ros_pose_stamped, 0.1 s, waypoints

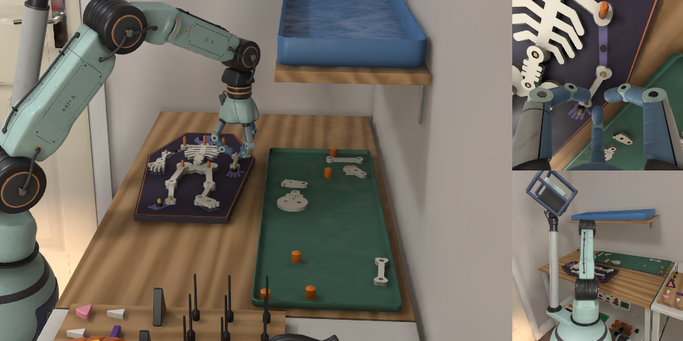R 426 352 40, -1 0 -100, 100 0 -1, 23, tips 0 -20 133, 17 10 132, -17 10 132. Base. Camera 559 -1441 745, -5 92 -38, 100 5 1
pose: {position: {x: 0.4255, y: 0.3522, z: 0.0395}, orientation: {x: -0.706, y: -0.708, z: 0.002, w: 0.004}}
gripper: {position: 0.0229}
thumb: {thumb_x: 0.0000, thumb_y: -0.0199, thumb_z: 0.1327}
index: {index_x: 0.0166, index_y: 0.0096, index_z: 0.1322}
middle: {middle_x: -0.0167, middle_y: 0.0097, middle_z: 0.1325}
base: {forward: 0.0000, left: 0.0000, turn_left: 0.000}

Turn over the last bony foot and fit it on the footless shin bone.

pose: {position: {x: 0.4444, y: 0.3347, z: 0.0408}, orientation: {x: -0.763, y: -0.647, z: 0.002, w: 0.004}}
gripper: {position: 0.0307}
thumb: {thumb_x: 0.0000, thumb_y: -0.0238, thumb_z: 0.1327}
index: {index_x: 0.0207, index_y: 0.0114, index_z: 0.1322}
middle: {middle_x: -0.0199, middle_y: 0.0113, middle_z: 0.1325}
base: {forward: 0.0005, left: 0.0001, turn_left: 0.000}
